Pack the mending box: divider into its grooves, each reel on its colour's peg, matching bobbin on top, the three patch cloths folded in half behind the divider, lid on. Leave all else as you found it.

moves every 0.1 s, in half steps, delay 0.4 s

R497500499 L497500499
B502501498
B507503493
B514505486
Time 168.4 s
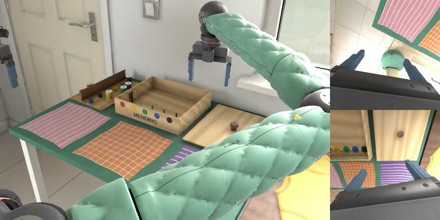C529 R536609493500600500594500466110e575573377 L366607482500600500594500466110e244573453

B522507479
B528509473
B532510469
B534511467
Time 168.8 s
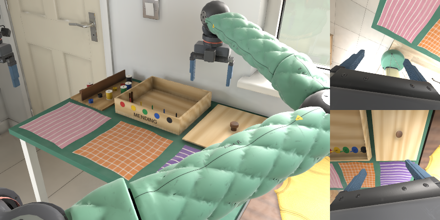C529 R538609492500600500594500465110e576573376 L368606484500600500594500465110e245573456

B535511465
B534511466
B532510468
R483482490 B527508473
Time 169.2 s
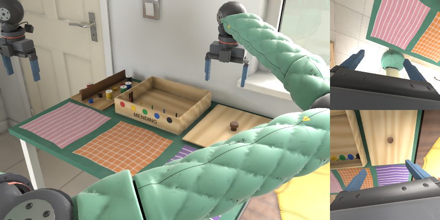C529 R552609493500600500591500458110e579573374 L382607499500600500591500458110e256573478

L487496490 B520506479
B514504485
hold
hold
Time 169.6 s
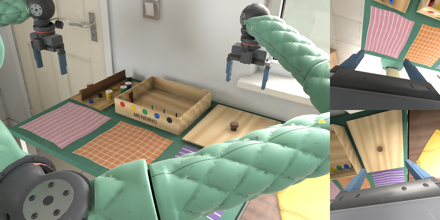C529 R569610493499600500586500449110e584572370 L400607514499600500586500450110e270574504

hold
hold
hold
hold
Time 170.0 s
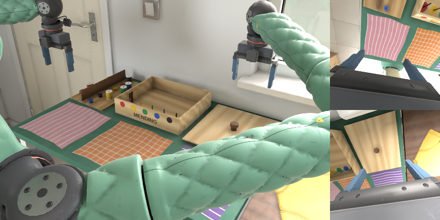C529 R572609491500600500585500447110e586572367 L404607518500600500585500447110e279573516

hold
hold
hold
L499502507
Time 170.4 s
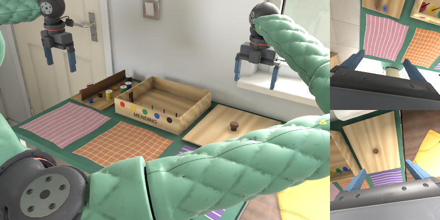C529 R574609491500600500584500446110e586573367 L406607518500600500584500447110e280573516

L503504518500500500493
L508506536
L513508551500500500487
L516512569
L520514578500502500493e541494524
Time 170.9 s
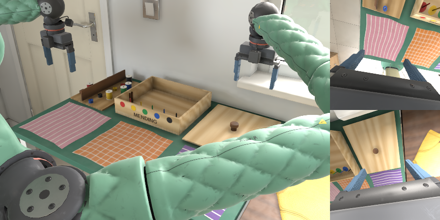C529 R574609491500600500585500447110e586573368 L406607518500600500585500447110e280573516

L521514587e546494526
L521512587502502499492e546496526
L523514586e548492526
L522514588502500499493
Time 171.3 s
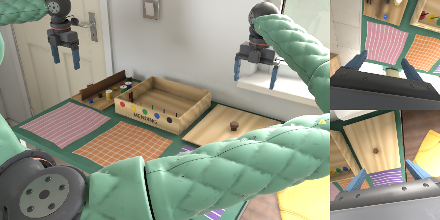C529 R574609491500600500585500447110e586573368 L409609529500600500585500447096e283574518

L524514588
L521514587502500499492
L522514588
L521514587502502499495e558496525
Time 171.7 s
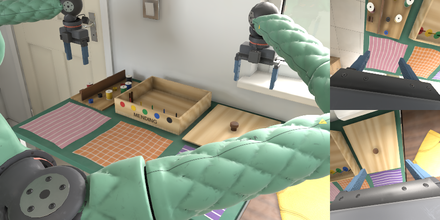C529 R574609491500600500585500447110e586573368 L414612547500600499584500445081e290573522

L521512576e558494524
L516510563e552494520
L510506544
L504502524
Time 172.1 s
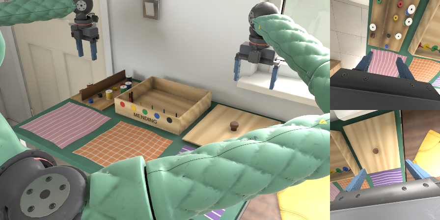C529 R574609491500600500585500447110e586573368 L419615565499600499584500445066e299574527

L500500511
hold
hold
hold
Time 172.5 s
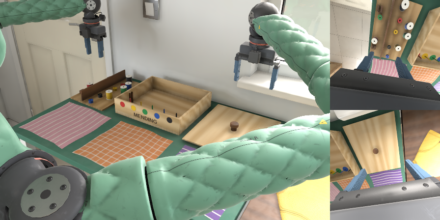C529 R574609491500600500585500447110e586573367 L423617579499600499583500445061e306573530

hold
hold
hold
L496500500
hold
